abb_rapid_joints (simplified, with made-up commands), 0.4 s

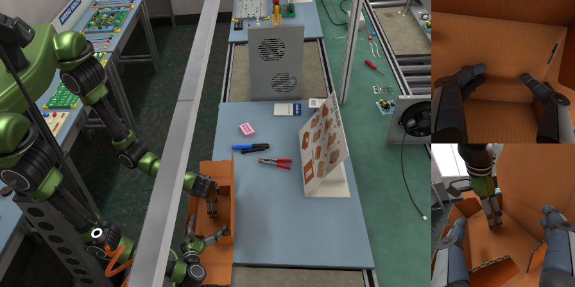R joints 7 10 55 76 -110 -28, 503 -39 90, 40 92 -4, 92 -40 5, 126, tips 0 -75 146, 12 73 147, -12 73 147. L joints -25 13 77 -37 -104 -65, 509 90 20, 7 -1 -100, -4 100 -1, 60, tips 0 39 145, 12 -37 146, -12 -38 146. Torso joints 713. Base. Camera 751 -873 1342, -15 71 -69, 99 10 -11
T_ROB_R: MoveAbsJ [7.1,10.5,55.3,76.3,-109.6,-28.0], v10, fine, tool0;
T_ROB_R: g_MoveTo 126.1;
T_ROB_R: Set_thumb [0.0,-74.6,145.8];
T_ROB_R: Set_index [11.5,73.2,146.8];
T_ROB_R: Set_middle [-11.5,73.5,146.7];
T_ROB_L: MoveAbsJ [-25.5,12.7,77.2,-37.1,-104.2,-65.5], v10, fine, tool0;
T_ROB_L: g_MoveTo 59.9;
T_ROB_L: Set_thumb [0.0,39.3,145.5];
T_ROB_L: Set_index [11.5,-37.4,146.5];
T_ROB_L: Set_middle [-11.5,-37.8,146.4];
Set_torso [712.9];
Set_base [0.0,0.0,0.0];

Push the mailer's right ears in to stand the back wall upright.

T_ROB_R: MoveAbsJ [7.1,11.0,54.2,76.5,-108.9,-28.2], v20, fine, tool0;
T_ROB_R: g_MoveTo 108.4;
T_ROB_R: Set_thumb [0.0,-62.8,146.0];
T_ROB_R: Set_index [11.5,61.3,146.8];
T_ROB_R: Set_middle [-11.5,60.9,146.7];
T_ROB_L: MoveAbsJ [-25.2,12.5,76.2,-36.3,-102.8,-64.9], v10, fine, tool0;
T_ROB_L: g_MoveTo 60.9;
T_ROB_L: Set_thumb [0.0,38.5,146.4];
T_ROB_L: Set_index [11.5,-42.0,147.5];
T_ROB_L: Set_middle [-11.5,-38.0,146.7];
Set_torso [712.0];
Set_base [0.1,0.0,0.0];
